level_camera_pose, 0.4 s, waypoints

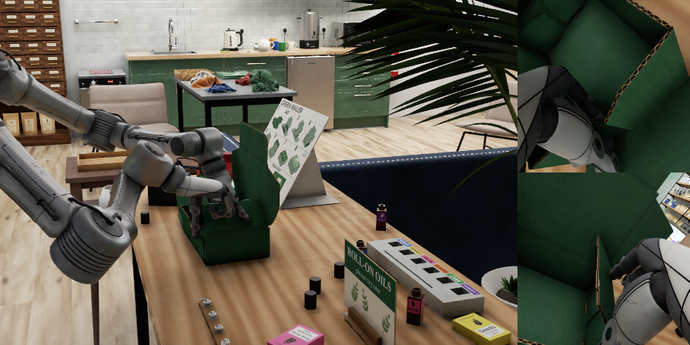R -92 483 1349, 26 96 12, 95 -28 12, 75, tips 9 -11 133, 14 113 134, 7 47 80, -11 44 71. L -96 567 1566, 14 95 26, -32 -21 93, 0, tips 18 -38 121, 21 -53 119, 7 -49 68, -11 -47 60. Base. Camera 571, 0 26 97, 100 1 0
R477621587526596512595472512075t500500500i500500500m500500500r500500500 L476642642514595526468479593000t500500500i500500500m500500500r500500500 B500500500

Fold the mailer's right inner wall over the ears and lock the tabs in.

R477626592506599508597492524063t500501500i504501501m500500501r500500499 L476646642513595527469479593000t503473489i503515492r501500500
